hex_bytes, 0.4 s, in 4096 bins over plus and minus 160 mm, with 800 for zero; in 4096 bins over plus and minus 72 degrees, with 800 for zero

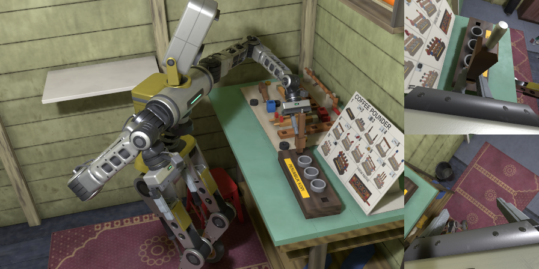R -114 800 857, 36 91 -21, -49 0 -87, 110. L 324 1005 1450, 10 72 -69, -99 0 -15, 21. Base. Camera 1162, -4 57 82, 100 7 0

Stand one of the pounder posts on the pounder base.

8008008008008008000007AA7FF8537EF80A803FFF800800800
